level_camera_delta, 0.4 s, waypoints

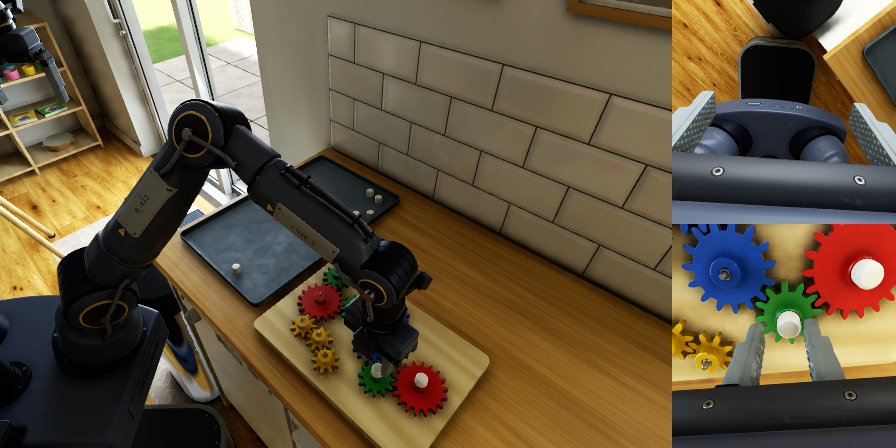R 57 637 355, 0 100 -1, 71 0 -70, 32. L -600 341 755, 0 100 0, 100 0 1, 110. Base. Camera 1627, -1 67 74, 100 2 0

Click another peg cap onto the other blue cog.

R467484657500500500500 L500500500500500500500 B500500500
